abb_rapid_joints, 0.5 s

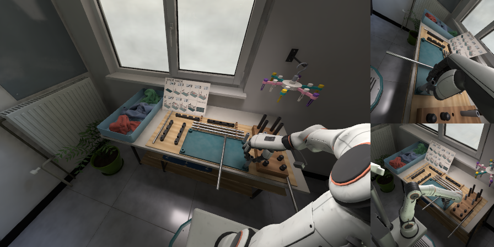R joints 27 7 119 22 76 -139, 484 -63 126, 2 2 -100, 38 92 2, 10, tips 22 50 176, 34 81 177, 9 83 178, -15 61 79, -31 59 72. Torso joints 458. Base. Camera 21 180 731, 70 22 -68, 29 -96 0
MoveAbsJ [27.1,6.8,119.3,21.8,76.2,-139.5], vmax, fine, tool0;
g_MoveTo 10.3;
Set_thumb [21.6,50.4,176.3];
Set_index [34.1,81.4,177.4];
Set_middle [8.8,82.7,177.5];
Set_ring [-14.6,60.8,79.4];
Set_little [-31.2,59.4,72.0];
Set_torso [458.3];
Set_base [0.0,0.0,0.0];

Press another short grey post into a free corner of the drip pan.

MoveAbsJ [27.1,7.5,119.7,22.5,75.2,-139.9], vmax, fine, tool0;
g_MoveTo 0.0;
Set_thumb [24.9,71.7,169.2];
Set_index [31.2,70.7,174.4];
Set_middle [8.3,71.5,172.5];
Set_ring [-15.0,61.3,79.0];
Set_little [-31.2,59.4,73.0];
Set_base [0.1,0.0,0.0];
